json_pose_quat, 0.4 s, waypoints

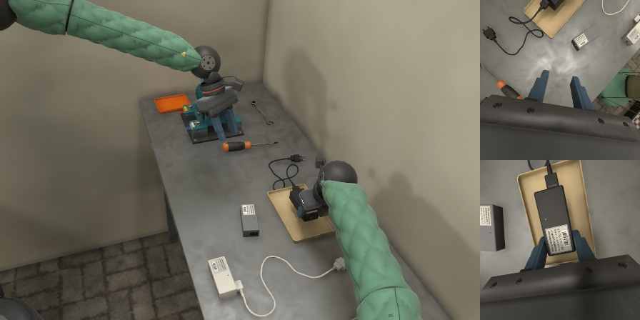R 766 -511 908, 27 28 -92, 71 -71 0, 45. L 818 -230 1046, -12 -41 -90, -96 27 0, 40. Camera -8 -636 1712, 70 31 -64, 43 -90 4
{"right": {"position": [0.766, -0.511, 0.908], "rotation": [0.078, -0.906, -0.375, -0.183], "gripper": 0.045}, "left": {"position": [0.818, -0.230, 1.046], "rotation": [0.177, 0.591, -0.776, 0.133], "gripper": 0.040}}

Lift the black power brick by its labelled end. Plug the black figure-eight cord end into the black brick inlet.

{"right": {"position": [0.764, -0.513, 0.878], "rotation": [0.079, -0.903, -0.378, -0.188], "gripper": 0.031}}
